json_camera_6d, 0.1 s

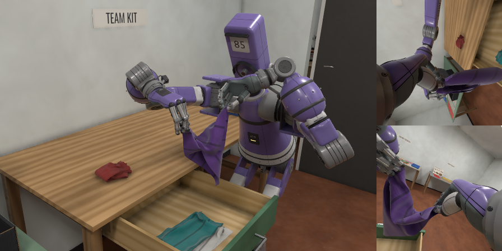R -12 8 971, 36 93 11, 55 -12 -83, 0, tips 18 41 124, 21 51 126, 7 46 125, -12 47 122. L 114 -55 1039, -60 71 -38, 71 26 -65, 0, tips 16 -40 124, 22 -51 126, 5 -47 125, -13 -47 122. Base. Camera 1491, 3 -94 -35
{"right": {"position": [-0.012, 0.008, 0.971], "rotation": [0.751, -0.359, 0.554, 0.552, -0.117, -0.825], "gripper": 0.000, "thumb": [0.018, 0.041, 0.124], "index": [0.021, 0.051, 0.126], "middle": [0.007, 0.046, 0.125], "ring": [-0.012, 0.047, 0.122]}, "left": {"position": [0.114, -0.055, 1.039], "rotation": [0.365, 0.661, 0.656, 0.713, 0.255, -0.654], "gripper": 0.000, "thumb": [0.016, -0.040, 0.124], "index": [0.022, -0.051, 0.126], "middle": [0.005, -0.047, 0.125], "ring": [-0.013, -0.047, 0.122]}, "base": [0.000, 0.000, 0.000]}

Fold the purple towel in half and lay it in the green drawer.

{"right": {"position": [-0.020, 0.002, 0.962], "rotation": [0.750, -0.234, 0.619, 0.620, -0.079, -0.781], "gripper": 0.000, "thumb": [0.020, 0.075, 0.106], "index": [0.019, 0.029, 0.115], "middle": [0.005, 0.037, 0.120], "ring": [-0.012, 0.047, 0.122]}, "left": {"position": [0.110, -0.034, 1.049], "rotation": [0.347, 0.659, 0.667, 0.730, 0.256, -0.633], "gripper": 0.000, "thumb": [0.019, -0.073, 0.107], "index": [0.018, -0.031, 0.116], "middle": [0.005, -0.038, 0.120], "ring": [-0.013, -0.047, 0.122]}, "base": [0.000, 0.000, 0.000]}
